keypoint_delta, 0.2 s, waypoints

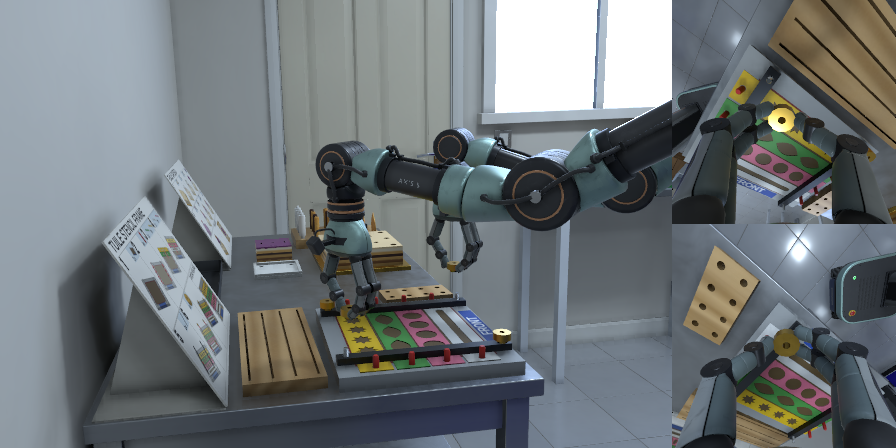R 226 341 1267, -1 100 0, 78 1 -63, 21, tips 0 -19 145, 12 19 147, -12 19 147. L 9 341 1013, 0 100 0, -69 0 73, 20, tips 0 19 145, 12 -19 147, -12 -19 146. Base. Camera 450, -1 20 98, 100 3 0

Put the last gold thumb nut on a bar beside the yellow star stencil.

R500500502511501489489501507t500514495i500488496m500489496 L500500502510500488490500509t500487495i500511496m500510497 B487515500
